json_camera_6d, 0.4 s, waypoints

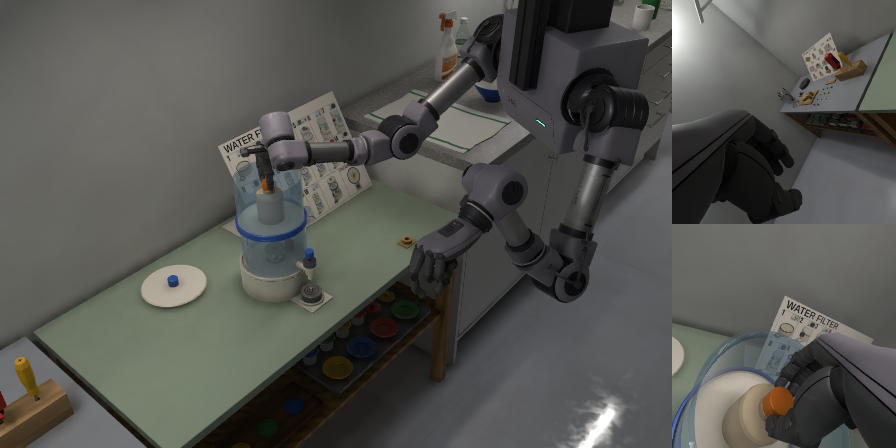R -178 -110 1771, 3 82 57, -31 -53 79, 29, tips 15 25 124, 22 69 125, 5 68 125, -12 43 56, -28 40 51. L 170 117 1241, -13 96 27, 92 1 40, 24, tips 15 -27 124, 22 -67 126, 5 -66 125, -11 -40 66, -27 -38 59. Base. Camera 1245, -3 -82 -57
{"right": {"position": [-0.178, -0.110, 1.771], "rotation": [-0.949, 0.204, -0.239, -0.312, -0.529, 0.789], "gripper": 0.029, "thumb": [0.015, 0.025, 0.124], "index": [0.022, 0.069, 0.125], "middle": [0.005, 0.068, 0.125], "ring": [-0.012, 0.043, 0.056], "little": [-0.028, 0.040, 0.051]}, "left": {"position": [0.170, 0.117, 1.241], "rotation": [-0.379, -0.295, 0.877, 0.917, 0.010, 0.399], "gripper": 0.024, "thumb": [0.015, -0.027, 0.124], "index": [0.022, -0.067, 0.126], "middle": [0.005, -0.066, 0.125], "ring": [-0.011, -0.040, 0.066], "little": [-0.027, -0.038, 0.059]}, "base": [0.000, 0.000, 0.000]}

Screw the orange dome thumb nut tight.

{"right": {"position": [-0.178, -0.111, 1.771], "rotation": [-0.345, 0.542, -0.766, -0.938, -0.172, 0.300], "gripper": 0.033, "thumb": [0.014, 0.022, 0.124], "index": [0.022, 0.071, 0.125], "middle": [0.005, 0.070, 0.125], "ring": [-0.012, 0.042, 0.058], "little": [-0.028, 0.039, 0.053]}, "left": {"position": [0.170, 0.117, 1.241], "rotation": [-0.379, -0.291, 0.878, 0.917, 0.009, 0.399], "gripper": 0.025, "thumb": [0.015, -0.027, 0.124], "index": [0.022, -0.067, 0.126], "middle": [0.005, -0.066, 0.125], "ring": [-0.011, -0.041, 0.066], "little": [-0.027, -0.038, 0.059]}, "base": [0.000, 0.000, 0.000]}
